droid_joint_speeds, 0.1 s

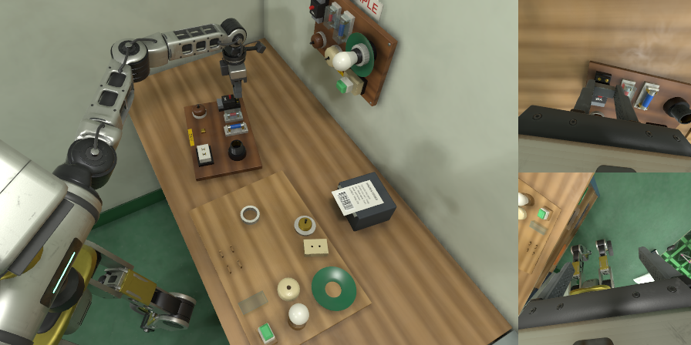R joints 149 45 -117 106 -48 97 -126, 352 -196 331, 0 0 -100, 0 -100 0, 110. L joints 59 101 -71 60 -79 83 -15, 223 720 88, 0 0 -100, 43 -90 0, 33. Torso joints 349. Base. Camera 499 -152 933, -13 55 -82, 98 22 -1

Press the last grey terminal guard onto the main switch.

[0.00, 0.00, 0.00, 0.00, 0.00, 0.00, 0.00, 0.00, -0.03, -0.03, -0.11, -0.05, 0.08, -0.11, -0.05, 1.00, 0.000, 0.000, 0.000, 0.00]
